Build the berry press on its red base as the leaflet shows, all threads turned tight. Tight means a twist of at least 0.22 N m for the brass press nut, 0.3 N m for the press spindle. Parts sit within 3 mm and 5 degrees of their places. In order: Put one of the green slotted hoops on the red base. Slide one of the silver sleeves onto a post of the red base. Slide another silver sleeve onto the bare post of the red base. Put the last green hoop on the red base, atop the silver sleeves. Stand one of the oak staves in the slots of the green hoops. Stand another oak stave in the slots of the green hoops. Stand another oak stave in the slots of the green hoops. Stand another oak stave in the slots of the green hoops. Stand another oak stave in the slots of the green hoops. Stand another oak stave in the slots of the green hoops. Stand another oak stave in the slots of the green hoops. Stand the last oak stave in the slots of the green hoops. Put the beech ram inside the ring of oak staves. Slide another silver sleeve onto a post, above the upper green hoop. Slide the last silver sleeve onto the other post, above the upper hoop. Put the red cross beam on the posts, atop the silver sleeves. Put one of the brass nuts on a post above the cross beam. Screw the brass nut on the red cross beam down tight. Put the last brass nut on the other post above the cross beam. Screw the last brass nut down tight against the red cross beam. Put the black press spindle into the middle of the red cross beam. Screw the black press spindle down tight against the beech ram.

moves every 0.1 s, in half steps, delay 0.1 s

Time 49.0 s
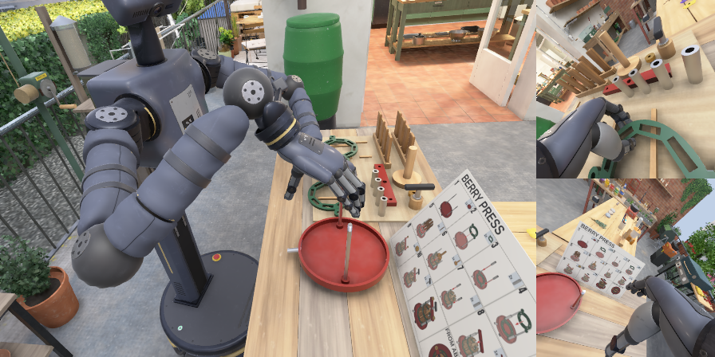C537 R515590354500600500596500472096t515488623i521606624m504606625r487607622l472604602e433585324 L553680471506600504410507456020t515470624i525435625m507435625r490460559l479460554e511607533

L500476500
L500462500i496518494r500499499l500499498
L498456500
L500460500
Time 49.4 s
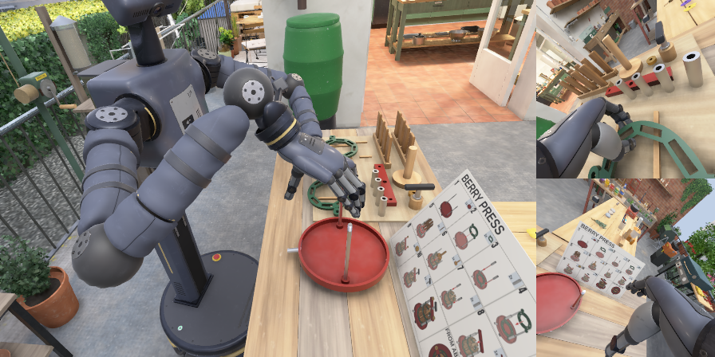C537 R515590354500600500596500472096t515488623i521606624m504606625r487607622l472604602e433585324 L553675471506600504410507456020t515471624i525436625m507435624r490459557l478459552e512604534

L500474502t505465484m498515494r499499499
L500486500
hold
hold
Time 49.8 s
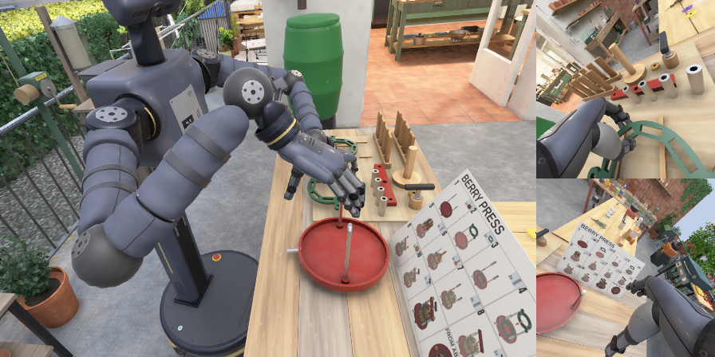C537 R515590354500600500596500472096t515488623i521606624m504606625r487607622l472604602e433585324 L553670471506600504410507456020t515471624i524436625m506436624r490458556l478459551e512603535

hold
L500486498
L501470496
L509446485500502502500e514470490
